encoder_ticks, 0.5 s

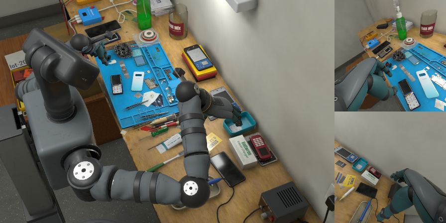R joints 97 38 -72 109 -112 96 -114, 472 -96 1071, 0 0 -100, 100 0 0, 96, tips 15 -12 123, 21 106 124, 4 106 125, -13 107 122, -28 104 102. L joints -32 39 53 128 31 -89 68, 289 493 900, 29 -9 -95, -26 -97 1, 16, tips 15 -25 124, 15 -69 125, 6 -43 74, -9 -40 66, -21 -39 59. Torso joints 704. Camera 28 -828 2121, 24 60 -76, 92 -38 -1
3153,2482,1232,3291,771,3144,751,96,15,-12,123,21,106,124,4,106,125,-13,107,122,-28,104,102,1684,2492,2646,3501,2398,1038,2816,16,15,-25,124,15,-69,125,6,-43,74,-9,-40,66,-21,-39,59,704

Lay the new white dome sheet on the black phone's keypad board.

3153,2483,1233,3291,771,3144,751,96,15,-12,123,21,106,124,4,106,125,-13,107,122,-28,104,102,1686,2500,2659,3496,2408,1031,2810,16,15,-25,124,15,-68,125,6,-43,74,-10,-40,66,-21,-39,59,704
